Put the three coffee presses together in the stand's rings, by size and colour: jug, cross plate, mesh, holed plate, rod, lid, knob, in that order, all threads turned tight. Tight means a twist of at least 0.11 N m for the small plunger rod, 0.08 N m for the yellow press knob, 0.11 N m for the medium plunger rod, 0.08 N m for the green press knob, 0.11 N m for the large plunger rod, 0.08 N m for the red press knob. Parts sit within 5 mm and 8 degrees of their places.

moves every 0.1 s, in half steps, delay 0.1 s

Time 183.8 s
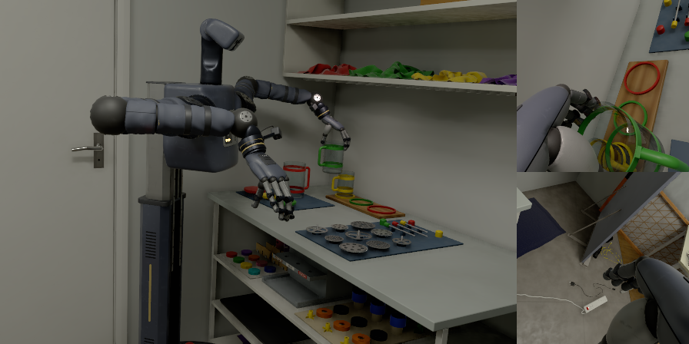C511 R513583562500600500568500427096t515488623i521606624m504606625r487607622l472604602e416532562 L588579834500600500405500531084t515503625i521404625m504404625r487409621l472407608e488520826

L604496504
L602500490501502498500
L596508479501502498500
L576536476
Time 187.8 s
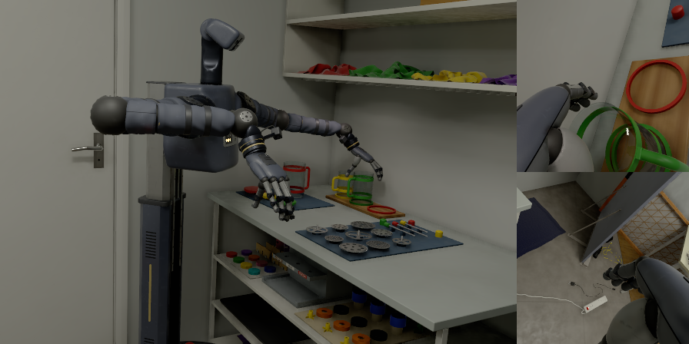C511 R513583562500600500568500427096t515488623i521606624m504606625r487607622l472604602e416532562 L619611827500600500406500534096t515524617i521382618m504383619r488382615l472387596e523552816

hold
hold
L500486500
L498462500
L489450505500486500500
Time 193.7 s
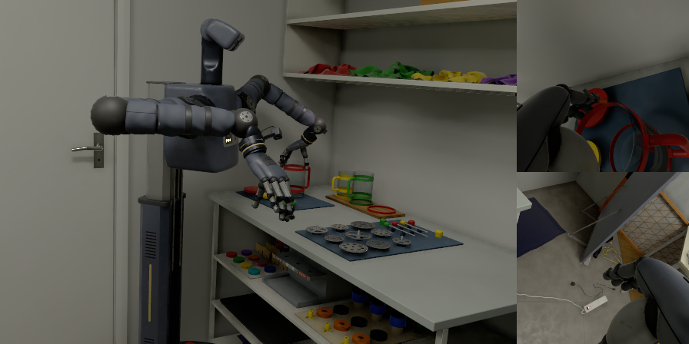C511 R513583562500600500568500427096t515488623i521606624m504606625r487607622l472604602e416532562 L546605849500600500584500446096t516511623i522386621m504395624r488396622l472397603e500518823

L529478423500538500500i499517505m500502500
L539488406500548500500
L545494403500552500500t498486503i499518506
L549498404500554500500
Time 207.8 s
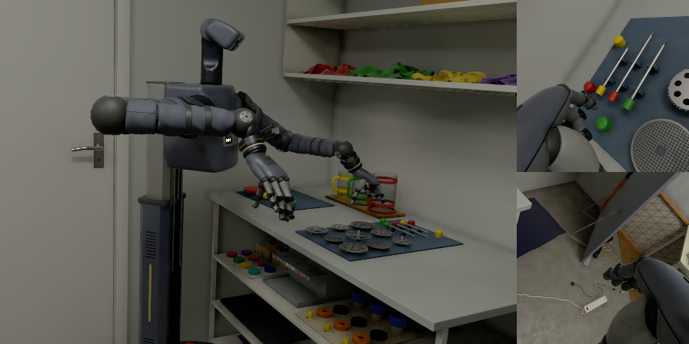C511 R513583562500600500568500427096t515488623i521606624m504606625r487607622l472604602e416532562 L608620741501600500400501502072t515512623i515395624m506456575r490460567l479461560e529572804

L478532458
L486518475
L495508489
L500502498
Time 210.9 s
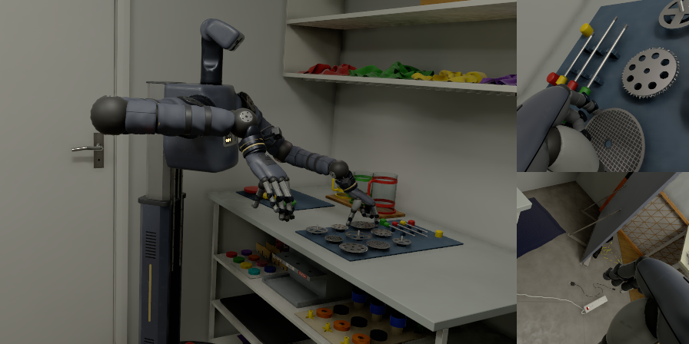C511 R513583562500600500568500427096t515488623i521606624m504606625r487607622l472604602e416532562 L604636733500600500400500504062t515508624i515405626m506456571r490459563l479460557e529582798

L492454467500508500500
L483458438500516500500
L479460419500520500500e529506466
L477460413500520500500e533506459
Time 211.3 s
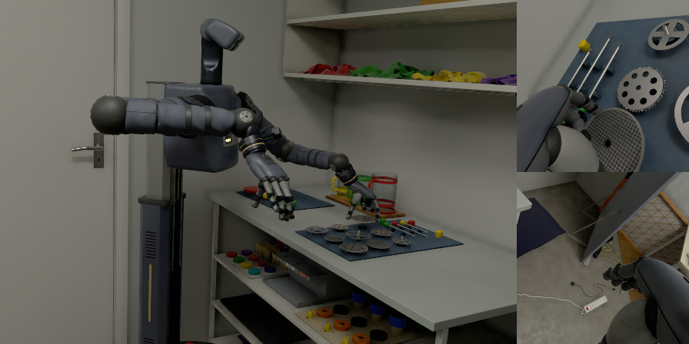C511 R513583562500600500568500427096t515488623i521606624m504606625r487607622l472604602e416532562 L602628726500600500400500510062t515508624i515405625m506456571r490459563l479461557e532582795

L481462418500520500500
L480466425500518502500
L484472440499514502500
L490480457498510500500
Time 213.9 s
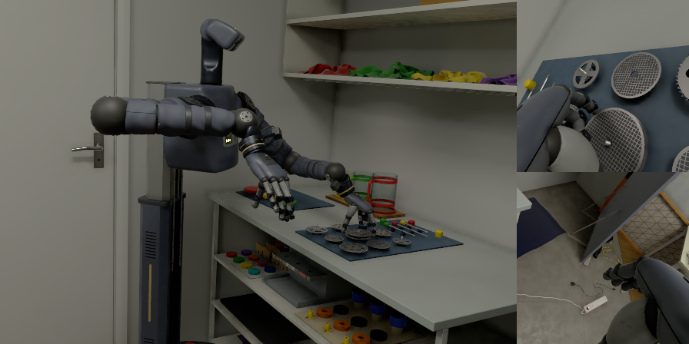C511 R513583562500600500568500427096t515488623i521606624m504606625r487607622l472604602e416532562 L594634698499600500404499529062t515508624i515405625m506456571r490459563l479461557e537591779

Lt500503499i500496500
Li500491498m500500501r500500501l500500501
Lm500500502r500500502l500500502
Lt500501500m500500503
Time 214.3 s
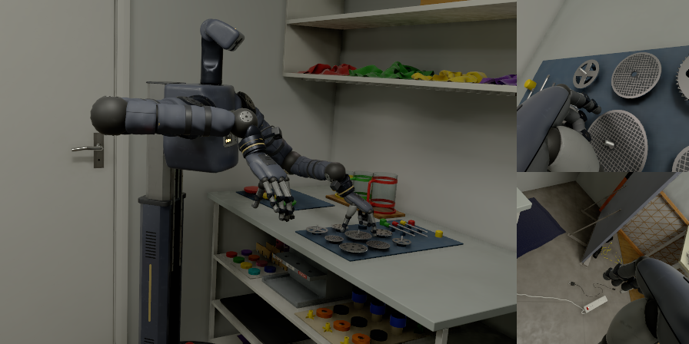C511 R513583562500600500568500427096t515488623i521606624m504606625r487607622l472604602e416532562 L594634698500600500404499529068t515511623i515400625m506456571r490459563l479461557e537591779

Lt500501500r500500502
Li500499500
Lm500500501r500501501l501500501
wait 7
L500496500
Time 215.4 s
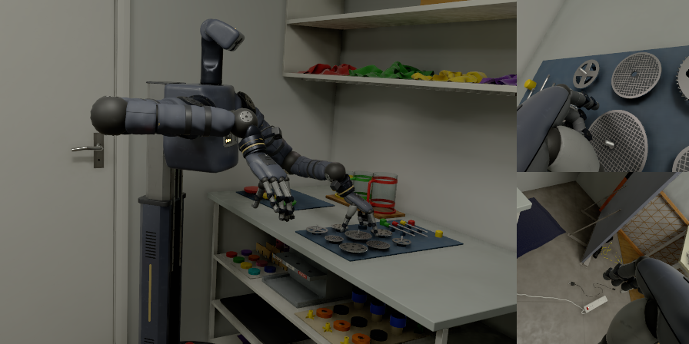C511 R513583562500600500568500427096t515488623i521606624m504606625r487607622l472604602e416532562 L594634698500600500404499529072t515512623i515394623m506456574r490460566l479461560e537591779

L499480494
L494466485500504500500e515488494
L485472456500510500500e519494475
L475484428500516500500e519506450
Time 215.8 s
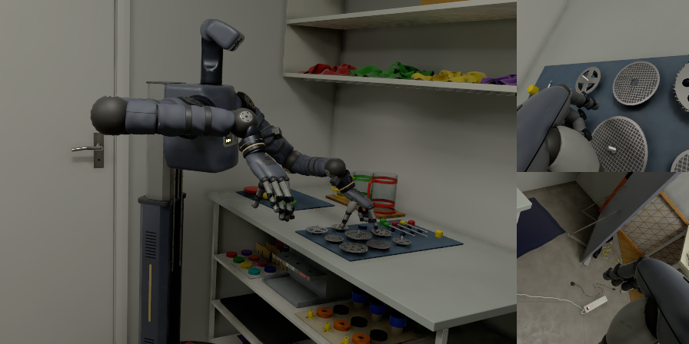C511 R513583562500600500568500427096t515488623i521606624m504606625r487607622l472604602e416532562 L594629696500600500405500531072t515512623i515394623m506456574r490460566l479461560e538589779

L469490405500520500500e519512434
L467492397500522500500e519510426
L468492407500520500500
L473492422500518500500
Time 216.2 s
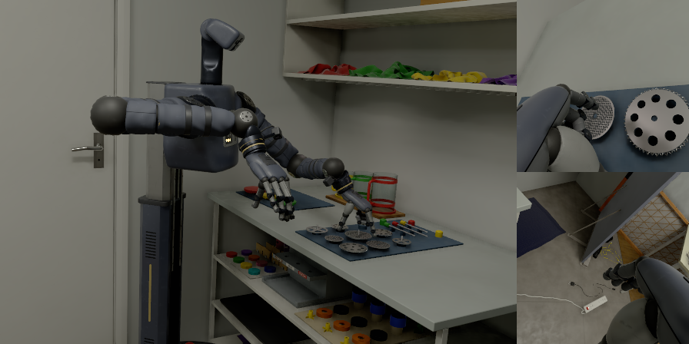C511 R513583562500600500568500427096t515488623i521606624m504606625r487607622l472604602e416532562 L587627675500600500411499545072t515512623i515394623m506456574r490460566l479461560e543591765

L480494441500514498500
L486496460498508499500
L493498479498504500500
hold
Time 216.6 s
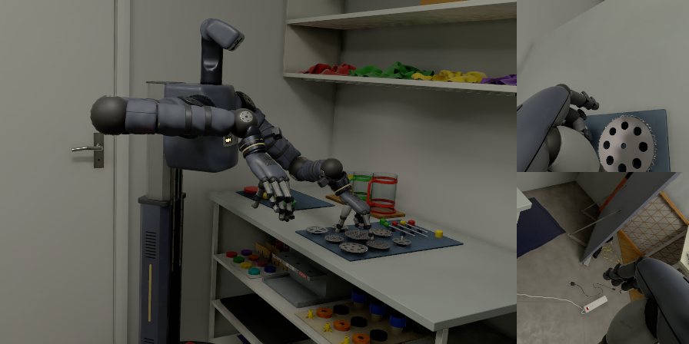C511 R513583562500600500568500427096t515488623i521606624m504606625r487607622l472604602e416532562 L583626664500600500415500553072t515512623i515394623m506456574r490460566l479461560e545592755

hold
hold
hold
L498516500
L498532500
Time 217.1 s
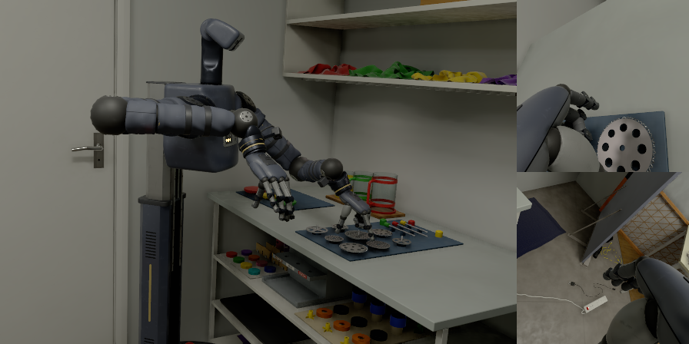C511 R513583562500600500568500427096t515488623i521606624m504606625r487607622l472604602e416532562 L584626663500600500415500553072t515512623i515394623m506456574r490460566l479461560e545592754

L498538500
L500534500
L500528502
L500522500
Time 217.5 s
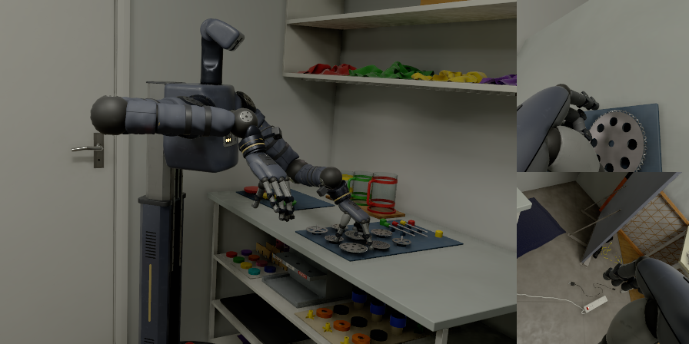C511 R513583562500600500568500427096t515488623i521606624m504606625r487607622l472604602e416532562 L583634663500600500415500553072t515512623i515394623m506456574r490460566l479461560e542594755

L500512500
hold
hold
Lt500496501i500511502
hold
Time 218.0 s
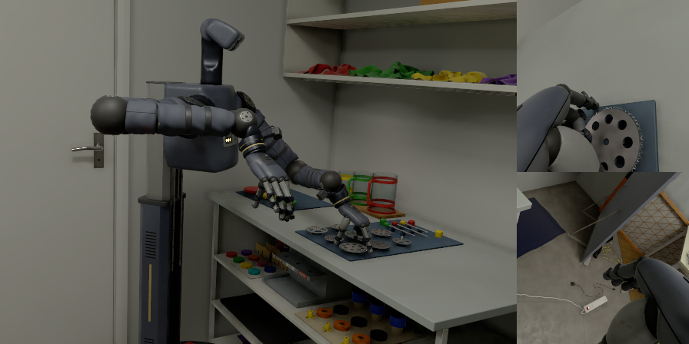C511 R513583562500600500568500427096t515488623i521606624m504606625r487607622l472604602e416532562 L583636663500600500415500553072t515512623i515394624m506456574r490460566l479461560e542595755

Li500509501
Lt500493500i500506500
Lt500497501i500501500
Lt500494502i500504501m500500499r500500499l500500499
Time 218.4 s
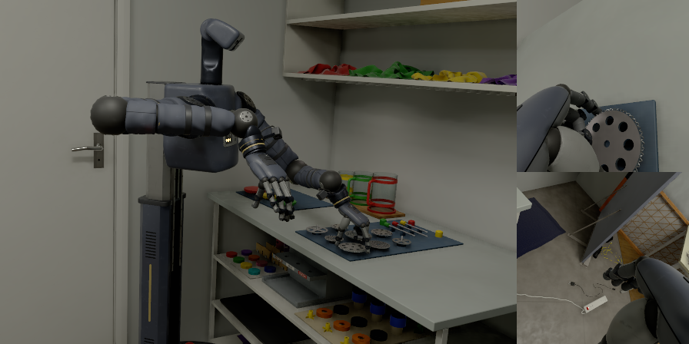C511 R513583562500600500568500427096t515488623i521606624m504606625r487607622l472604602e416532562 L583636663500600500415500553062t515507624i515405625m506456574r490460566l479461560e542595755

Li500505501m500500497r500500497l500500497
Lt500494501i500507501
Lm500500497r500500497
Li500506501m500500497r500499498l500499498
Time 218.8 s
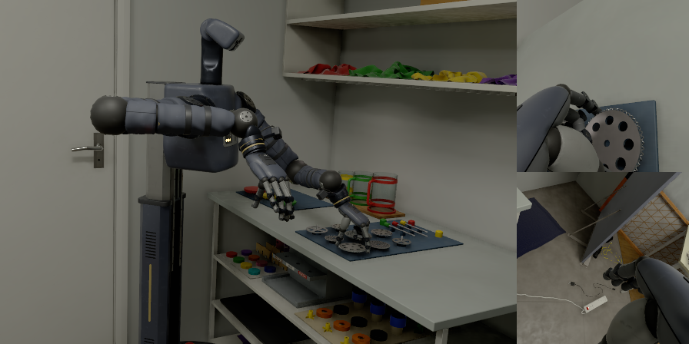C511 R513583562500600500568500427096t515488623i521606624m504606625r487607622l472604602e416532562 L583636663500600500415500553061t515507625i515405625m506456571r490460563l479461557e542595755

Lr500499498
L500492502
L501474504
L506460517500496500500e515484513
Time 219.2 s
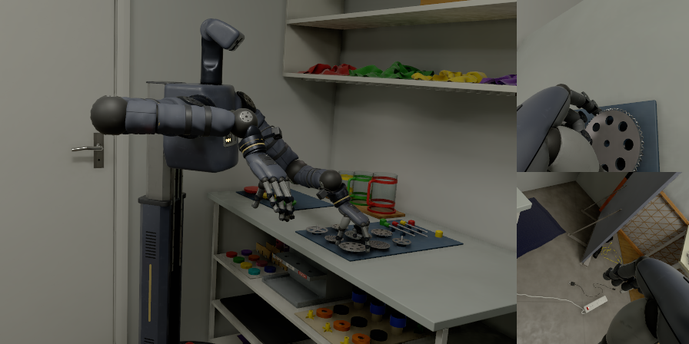C511 R513583562500600500568500427096t515488623i521606624m504606625r487607622l472604602e416532562 L583635664500600500415500553061t515507624i515405625m506456569r490459561l478459555e542595755

L516460543500490500500e512480534
L524464568500486500500
L530466581500486500500
L531468585500484500500
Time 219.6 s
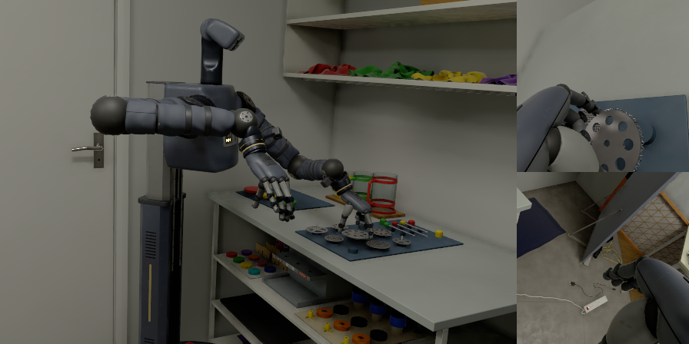C511 R513583562500600500568500427096t515488623i521606624m504606625r487607622l472604602e416532562 L587626674500600500411500546061t515507624i515405625m506456569r490459561l478459555e544592761

L531468585500484502500
L530470581500484502500
L528472576502486500500
L524476564502488500500
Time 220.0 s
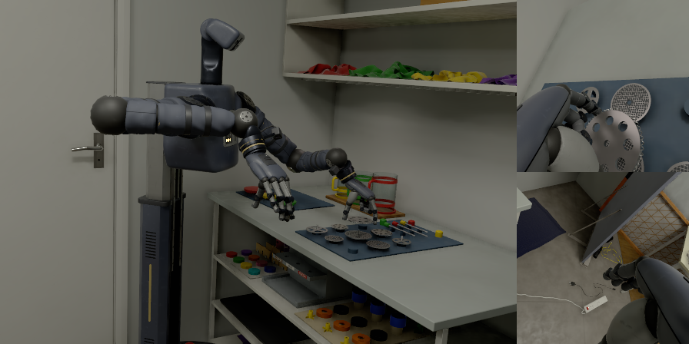C511 R513583562500600500568500427096t515488623i521606624m504606625r487607622l472604602e416532562 L594620693500600500406500535061t515507624i515405625m506456569r490459561l478459555e542587775

L518482549500490500500e498480533
L512488532500494500500
hold
L502498501
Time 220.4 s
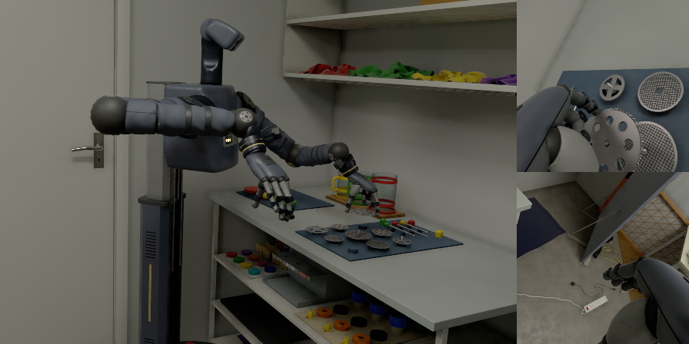C511 R513583562500600500568500427096t515488623i521606624m504606625r487607622l472604602e416532562 L597616702500600500405500530061t515507624i515405625m506456569r490459561l478459555e541583782

hold
L500500500500498500500
hold
L500500500500500500500
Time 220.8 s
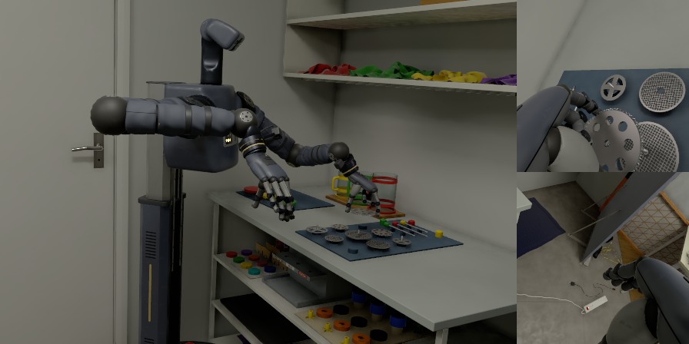C511 R513583562500600500568500427096t515488623i521606624m504606625r487607622l472604602e416532562 L597616702500600500404500529061t515507624i515405625m506456569r490459561l478459555e541583782

L498506499
L492520492
L488532484
L486540483500500498500
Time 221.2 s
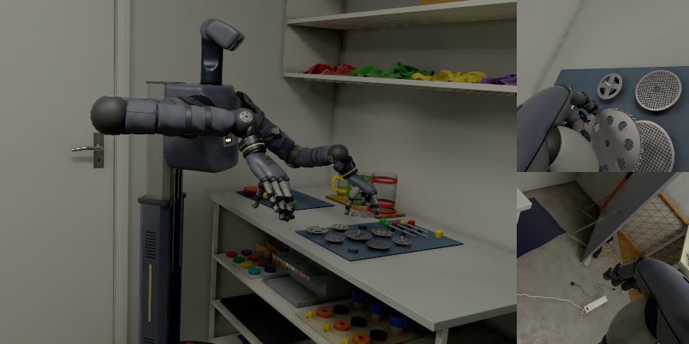C511 R513583562500600500568500427096t515488623i521606624m504606625r487607622l472604602e416532562 L596619701500600500404500529061t515507624i515405625m506456569r490459561l478459555e541584782

L487540487
L492534492
L497528495
L498526499
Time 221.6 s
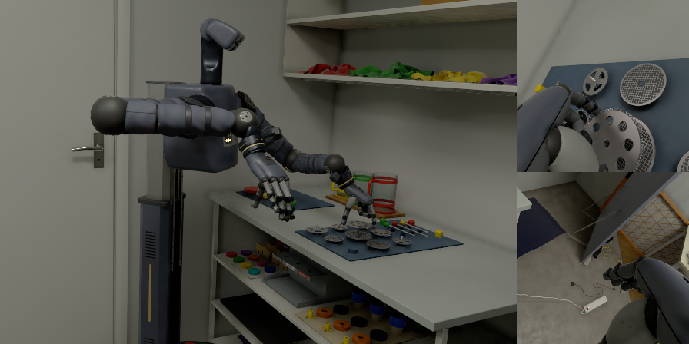C511 R513583562500600500568500427096t515488623i521606624m504606625r487607622l472604602e416532562 L594627698501600500404501529061t515507624i515405625m506456569r490459561l478459555e538588780

L500524500
L500524500
L500520500
L500510500
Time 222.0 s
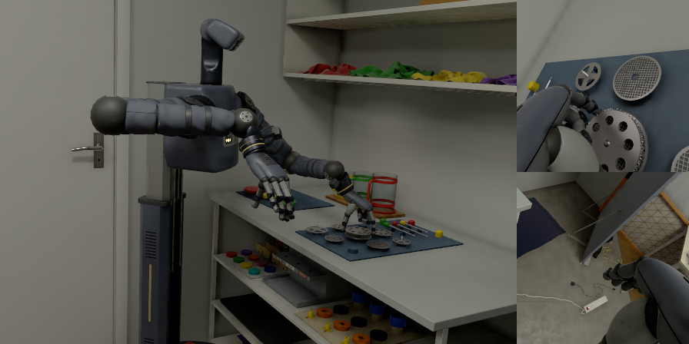C511 R513583562500600500568500427096t515488623i521606624m504606625r487607622l472604602e416532562 L594633698501600500404501529061t515507624i515405625m506456569r490459561l478459555e537590779

hold
hold
Lt499497501i500503501
Lt500499500i500501500
Lt500501500i500499500
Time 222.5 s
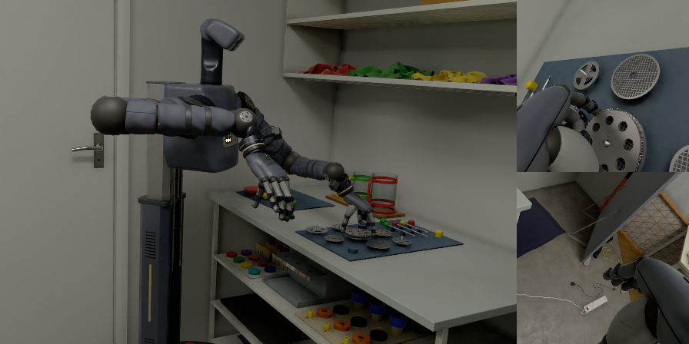C511 R513583562500600500568500427096t515488623i521606624m504606625r487607622l472604602e416532562 L594633698501600500404501529061t515507624i515405626m506456569r490459561l478459555e536591779

Lt500502500i500497500
Lt500503499i500496500
Lt500504499i500492499m500500502r500500502l500500501
Lt500503499m500500504l500500502
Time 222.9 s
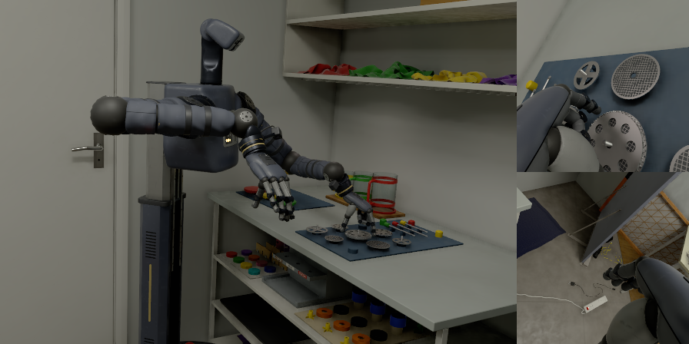C511 R513583562500600500568500427096t515488623i521606624m504606625r487607622l472604602e416532562 L594633698501600500404501529066t515510624i515401625m506456569r490459561l478459555e536591779

Lm500500504r500501503
Lm500500503r500500502l500500502
Lr500500502
Lm500500501r500500502
Ll500501501
hold
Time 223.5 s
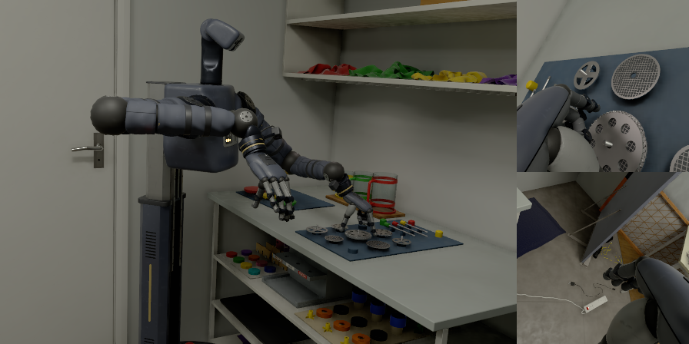C511 R513583562500600500568500427096t515488623i521606624m504606625r487607622l472604602e416532562 L594633698501600500404501529070t515512623i515397625m506457574r490460565l478460558e536591779

Ll501501501
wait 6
L500494498
L503476493
L513464478
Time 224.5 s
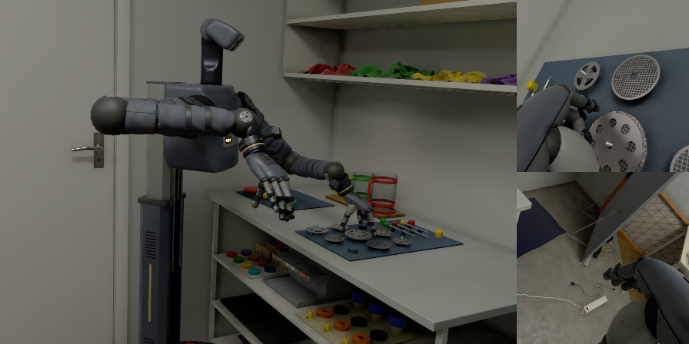C511 R513583562500600500568500427096t515488623i521606624m504606625r487607622l472604602e416532562 L594632698501600500404501529070t515512623i515397625m506457574r490460566l479461559e537591779

L529472448e535494447
L539486423e539496421
L542492418
L537494430500500502500
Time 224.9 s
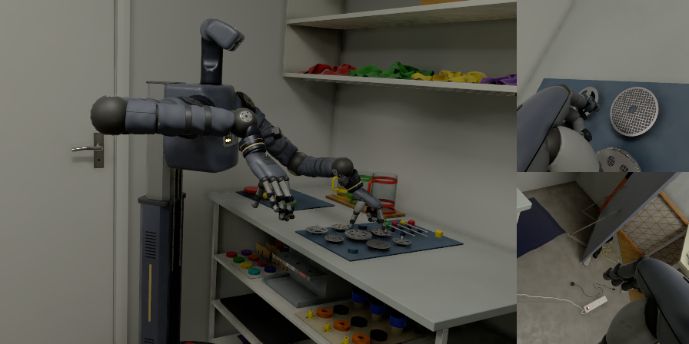C511 R513582562500600500568500427096t515488623i521606624m504606625r487607622l472604602e416532562 L601627686500600500404501529070t515512623i515397625m506457574r490460566l479461559e543589769

L527494448
L517494467
L507498486
hold
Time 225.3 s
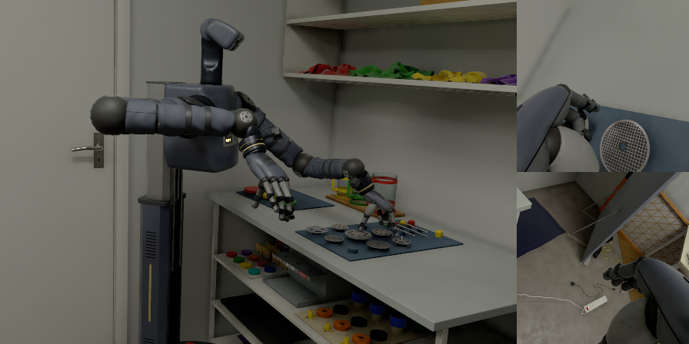C511 R513583562500600500568500427096t515488623i521606624m504606625r487607622l472604602e416532562 L606626676499600500404499529070t515512623i515397625m506457574r490460566l479461559e548588756

hold
L498516500t500495502i500502501
L499530502500500498500t500489503i500506502r500500499
L500536500t500495501i500503500r499500500
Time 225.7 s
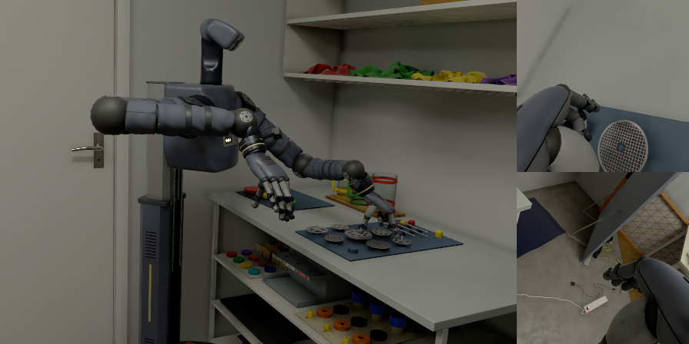C511 R513583562500600500568500427096t515488623i521606624m504606625r487607622l472604602e416532562 L606629676500600500404500529067t515510624i515398625m506457574r490460566l479461559e547589755

L500534502t500492501i500505501r500500499
L498530500t500487501i500511502m500500497r500500497l500500498
L500522500t500502500i500498500m500500501r500500501l500500501
L500512500t500506499m500500501r500500501l500500501
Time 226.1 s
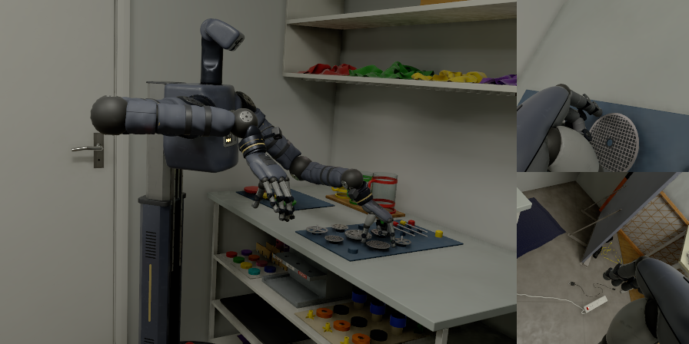C511 R513583562500600500568500427096t515488623i521606624m504606625r487607622l472604602e416532562 L606635676500600500404500529051t515498626i515407627m506456572r490460564l479461558e545591755

Lt500509498i500493498
hold
Lt500501500
Lt500495500i500499499
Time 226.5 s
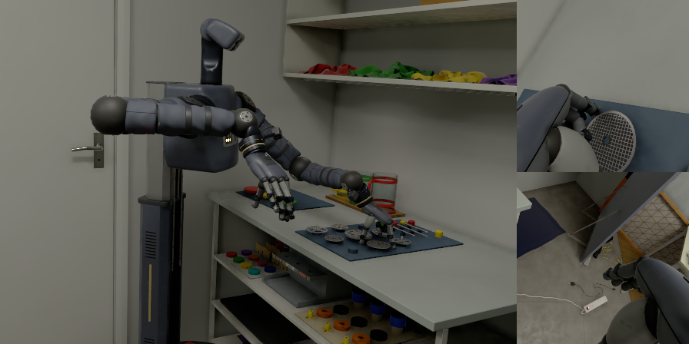C511 R513583562500600500568500427096t515488623i521606624m504606625r487607622l472604602e416532562 L606637676500600500404500529062t515507624i515404626m506457574r490460566l479461560e545592755

Lt500494500i500499499
hold
Lt500496500
Lt500494500i500496498
Li500496498
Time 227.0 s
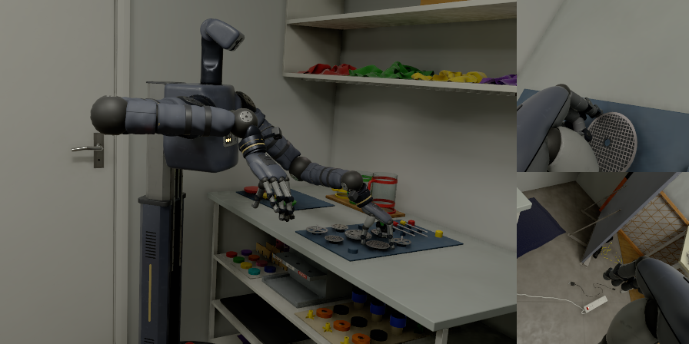C511 R513583562500600500568500427096t515488623i521606624m504606625r487607622l472604602e416532562 L606636676500600500404500529054t515500624i515407627m506457574r490460566l479461560e545592755

Lt500499500i500492498
Lt500499500i500496499m500500499r500499499l500500499
Lt500499500i500496499m500500498r500499498l500500498
Lt500497501i500499500m500500497
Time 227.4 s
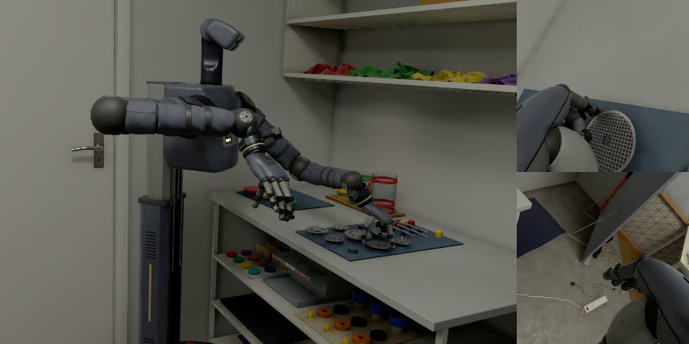C511 R513583562500600500568500427096t515488623i521606624m504606625r487607622l472604602e416532562 L606636676500600500404500529053t515497624i515403626m506457574r490460566l479461560e545592755

Lt500496500i500497499m500500501r500500501l500500501
Lt500495500i500500499
Lt500497499
Lt500496500i500503500
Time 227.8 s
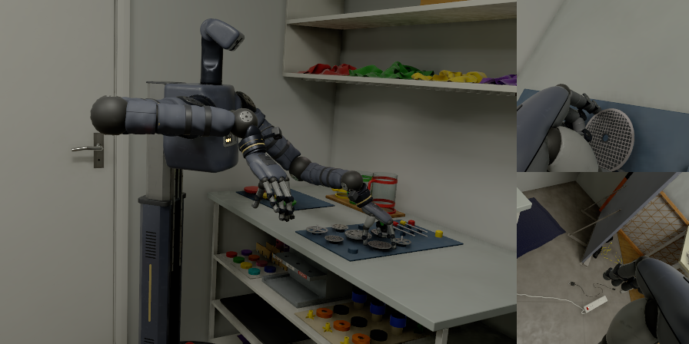C511 R513583562500600500568500427096t515488623i521606624m504606625r487607622l472604602e416532562 L606636676500600500404500529048t515493624i515402626m506457574r490459566l478461560e545592755

Lt500498500i500502501l501500499
Lm500500498r500500498l501500498
Lt500498500i500504500m500500497
Li500504500r500500497l500500498
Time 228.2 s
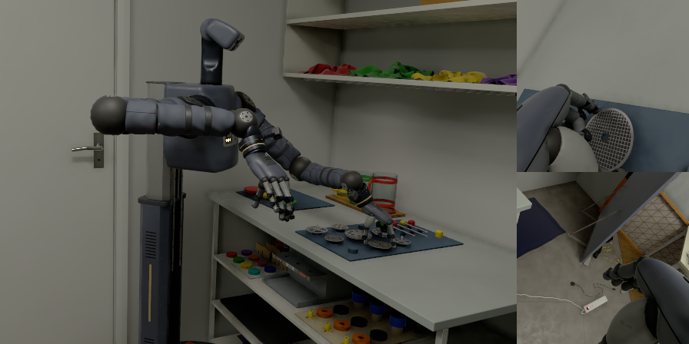C511 R513583562500600500568500427096t515488623i521606624m504606625r487607622l472604602e416532562 L606636676500600500404500529048t515492624i515402626m506456573r490459565l479461558e545592755

Lt500497500i500503500m500500498
hold
L500496500
L500478500500502500500
L495460505500506500500
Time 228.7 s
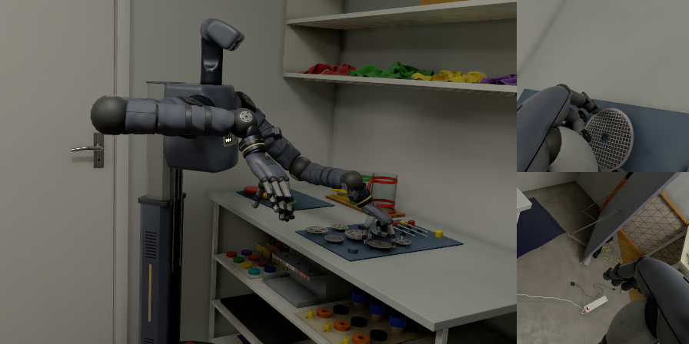C511 R513583562500600500568500427096t515488623i521606624m504606625r487607622l472604602e416532562 L606636676500600500404500529047t515492624i515403625m506456571r490460563l479461557e545592755

L477458518500522500500
L459464528500542500500e502478569
L451474536500552500500
L448480539500556502500
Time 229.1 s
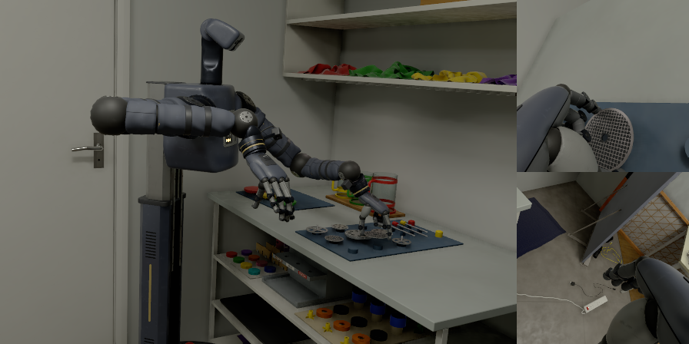C511 R513583562500600500568500427096t515488623i521606624m504606625r487607622l472604602e416532562 L601628679501600500411501545047t515492624i515403625m506456571r490460563l479461557e546589763

L446486540500558502500
L446486540499560502500
L444486540499560502500
L444484540500558502500
